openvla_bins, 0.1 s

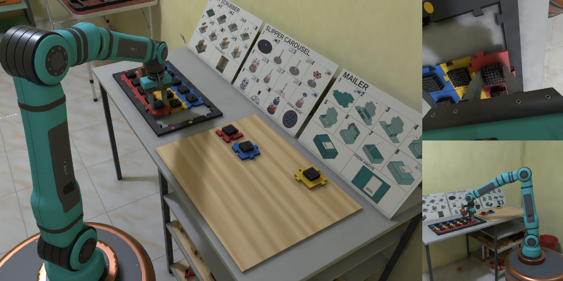R -208 -144 1502, -2 77 63, -87 30 -40, 41. Camera 893, 2 -77 -63

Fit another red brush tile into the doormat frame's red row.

128 129 129 128 128 128 72
